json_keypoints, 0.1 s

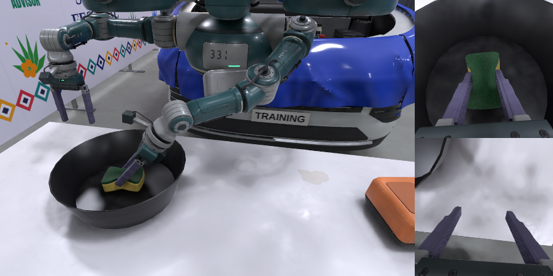R 224 -440 860, 4 0 -100, 2 -100 0, 80. L 380 -224 796, 11 -66 -75, -99 -17 1, 39. Camera 825 80 1221, -83 -15 -53, -18 98 0
{"right": {"points": [219.3, -439.7, 980.0, 222.5, -389.9, 860.0, 225.0, -489.9, 860.3]}, "left": {"points": [367.0, -145.0, 886.2, 350.5, -228.7, 796.8, 409.0, -218.6, 796.2]}}

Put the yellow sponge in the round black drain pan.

{"right": {"points": [219.4, -439.5, 979.9, 222.6, -389.6, 859.9, 225.1, -489.6, 860.1]}, "left": {"points": [366.4, -145.0, 872.3, 352.0, -228.5, 782.5, 409.0, -218.2, 782.5]}}
